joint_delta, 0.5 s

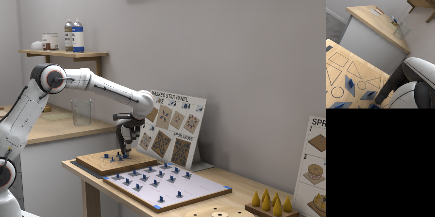R joints 14 30 84 28 77 -121, 700 14 46, 6 13 -99, 44 89 14, 2, tips 22 48 176, 23 81 178, 9 63 93, -14 59 83, -31 58 76. Torso joints 411. Base. Camera -714 -1311 563, 78 61 -17, 61 -79 -3

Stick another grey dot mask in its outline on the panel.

R504478509500492528505t500498501i500503501m500500511r501498509l501498506
